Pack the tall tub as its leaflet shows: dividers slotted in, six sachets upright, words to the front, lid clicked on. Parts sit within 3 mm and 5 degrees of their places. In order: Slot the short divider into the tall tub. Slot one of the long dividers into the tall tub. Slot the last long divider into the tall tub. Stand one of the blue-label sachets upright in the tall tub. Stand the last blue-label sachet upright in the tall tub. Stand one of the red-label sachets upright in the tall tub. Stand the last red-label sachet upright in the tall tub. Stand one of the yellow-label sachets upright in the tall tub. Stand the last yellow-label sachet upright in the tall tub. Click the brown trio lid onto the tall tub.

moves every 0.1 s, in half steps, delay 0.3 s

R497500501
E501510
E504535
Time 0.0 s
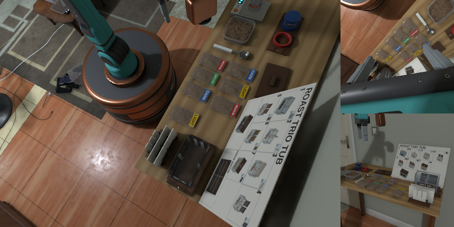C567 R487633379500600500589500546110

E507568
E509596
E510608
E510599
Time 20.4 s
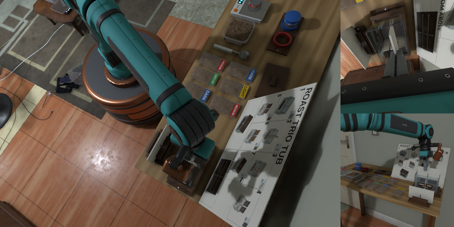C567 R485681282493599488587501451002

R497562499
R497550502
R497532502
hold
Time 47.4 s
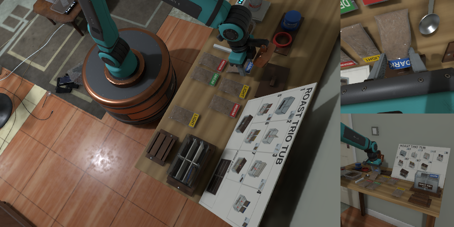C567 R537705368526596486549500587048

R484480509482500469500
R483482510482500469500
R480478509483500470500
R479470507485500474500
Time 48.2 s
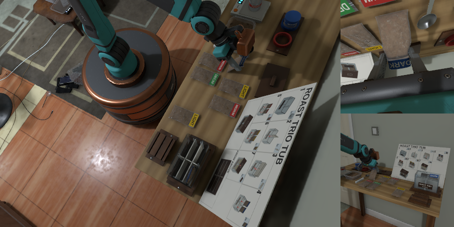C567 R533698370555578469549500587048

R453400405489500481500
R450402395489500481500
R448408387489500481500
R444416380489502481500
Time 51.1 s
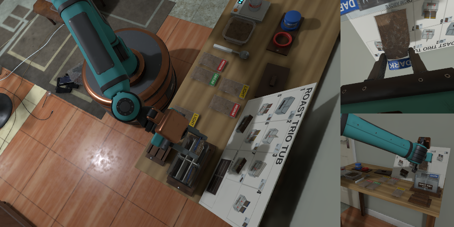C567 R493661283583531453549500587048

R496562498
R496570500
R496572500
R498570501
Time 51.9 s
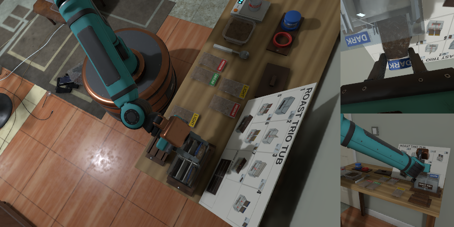C567 R492677282582528450552501586048

hold
hold
hold
R498500501500500500518
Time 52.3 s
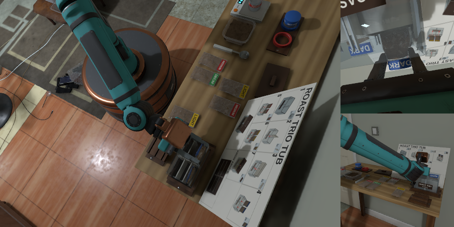C567 R492681282582528450552501586048

hold
hold
hold
hold
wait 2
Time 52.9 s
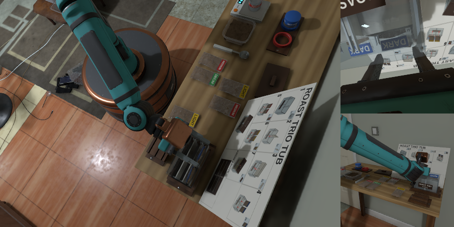C567 R493681282582528450552502586066

hold
hold
hold
hold
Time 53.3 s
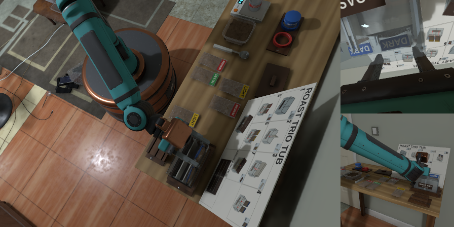C567 R493681282582528450552502586066

hold
hold
hold
R494482506502500503500
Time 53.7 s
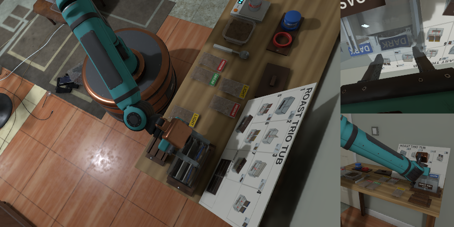C567 R493681282582528450552502586066

R492468514504500507500
R500462531509500515500
R511470545514500524500
R524486556518500529500
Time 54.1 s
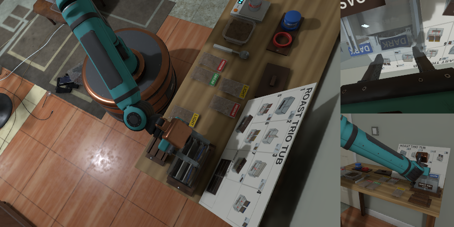C567 R493681282582528450552501586066

R532498562519500533500
R534504566520500534500
R538512568521500536500
R538516568521500536500
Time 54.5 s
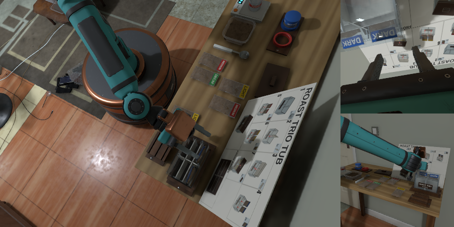C567 R494676288578540453551501586066

R540524572525500539500
R543532577527500542500
R544540581526500545500
R544544581527500547500
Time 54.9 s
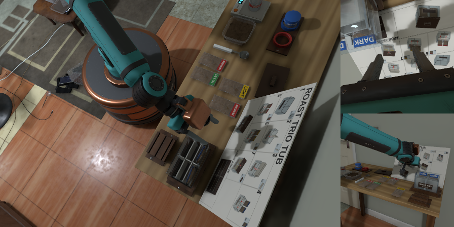C567 R501678299569559459550501586066

R542550582527500547500
R541552580527500547500
R541558576528500549500
R539564572528500549500
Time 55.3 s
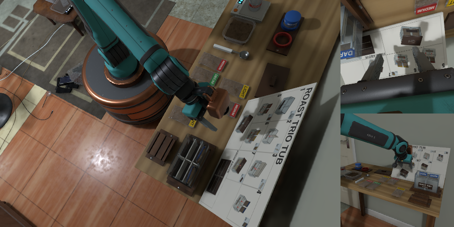C567 R508683311553579469550500587066

R533570562526500545500
R524574551524500542500
R515572535521500532500
R510566522516500523500
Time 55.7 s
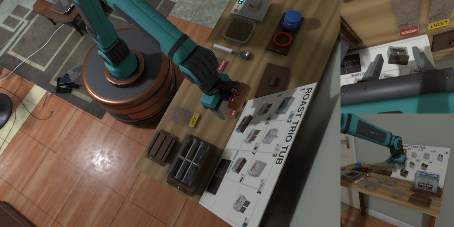C567 R515692323531593482550500587066

R503548512
R500528507
hold
hold
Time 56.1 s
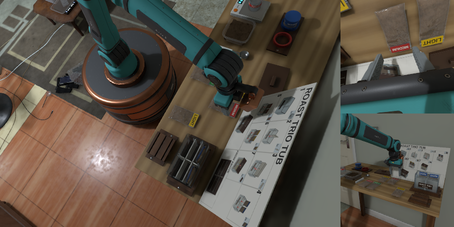C567 R519703330512599493550500587066

hold
hold
R499514503
R499530503
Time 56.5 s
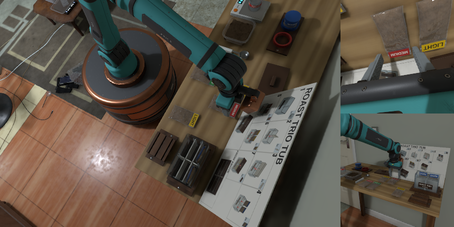C567 R519707331509599495550500587066

R499542503
R498542501
R498530501
hold
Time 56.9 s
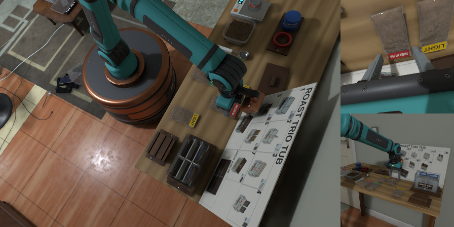C567 R520709331509599495550500587066

hold
R497502502500502500482
hold
hold
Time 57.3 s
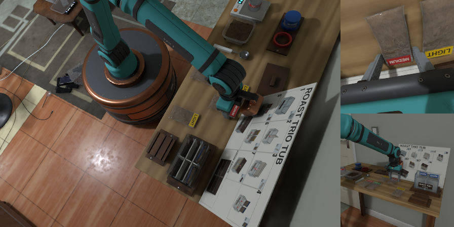C567 R520714331509599495550500587066

hold
hold
hold
hold
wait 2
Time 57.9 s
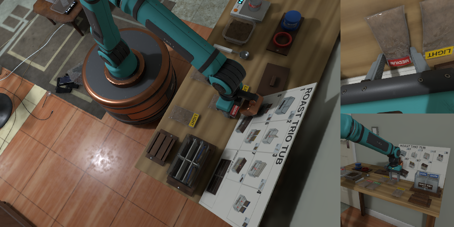C567 R520714331509599495551500586048

hold
R497480502499500498500
R493462504498500497500
R490452506494500490500
R488454507490500483500
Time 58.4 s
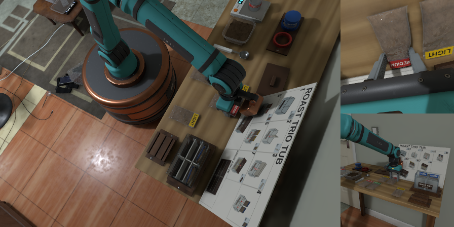C567 R520714331509599495551500586048

R487464505486500476500
R489468504484500472500
R487474505482500469500
R488476507482500469500
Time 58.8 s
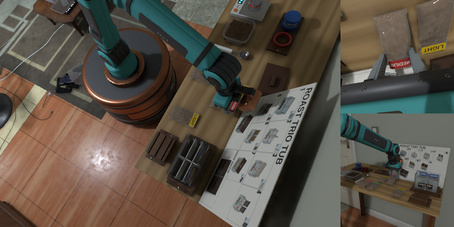C567 R519708332515599491551500586048

R486478508481500467500
R486478508481500467500
R483478507481500467500
R483480507482500469500
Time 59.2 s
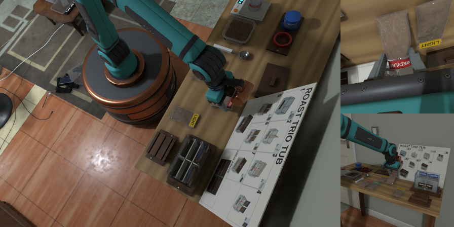C567 R517703333530594482551500586048

R482480508482500469500
R482480508482500469500
R478470510484500472500
R475452508486500476500
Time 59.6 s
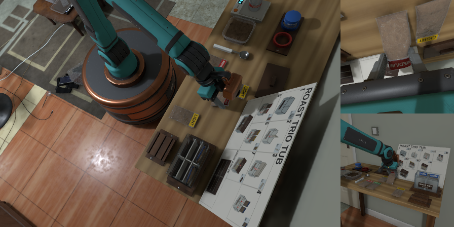C567 R515700334546585473550500586048

R471422494486500476500
R465394476486500476500
R460378452485500474500
R458374432484500472500
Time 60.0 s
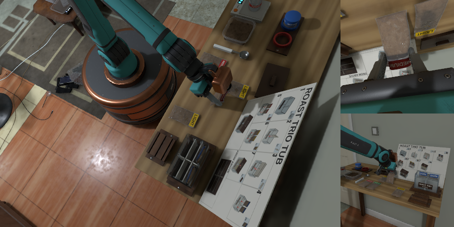C567 R512695335558575467550500586048

R452384414484500472500
R447396401483498471500
R441414386481500472500
R436434377481500472500
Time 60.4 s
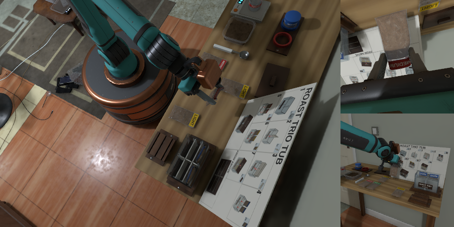C567 R507676328567563461550500587048

R433456370481500471500
R431472367483500470500
R429484363483500470500
R430492363483500470500
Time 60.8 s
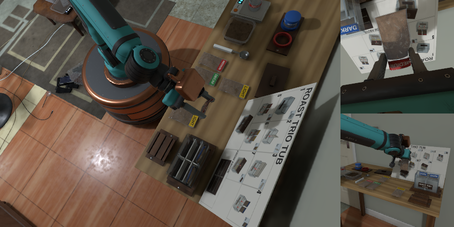C567 R498663310576548457549500587048

R431494365482500471500
R433496372483502473500
R442496391486502478500
R453498416489502481500
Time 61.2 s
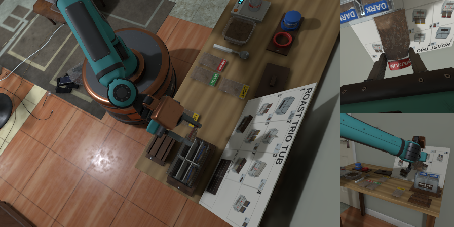C567 R487661286583530454549499587048

R469498449
R483500473496500493500
hold
hold
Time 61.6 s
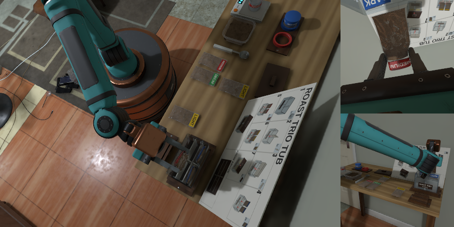C567 R479660272586519452549500587048

hold
hold
hold
hold
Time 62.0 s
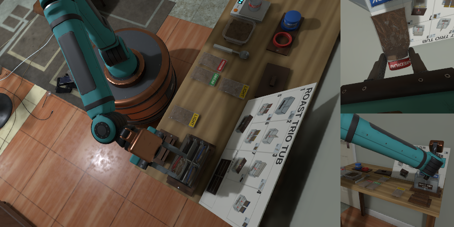C567 R478660270586517452549500587048

R495514498499500494500
R494532497499500489500
R493552495499500489500
R495564496500500491500
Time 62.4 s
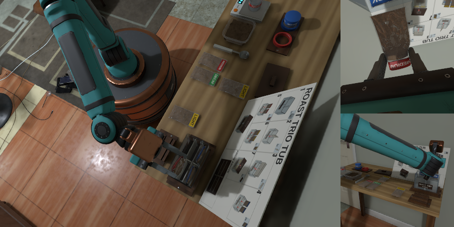C567 R478660270586517452549500587048

R496572500
R497572502
R497570504
R499562503
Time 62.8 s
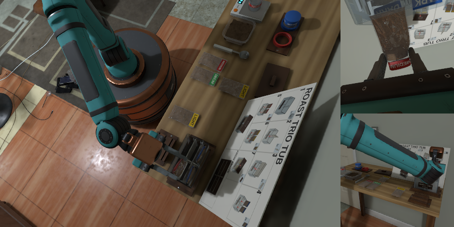C567 R478668269587512452549498587048

R499544503
hold
hold
hold
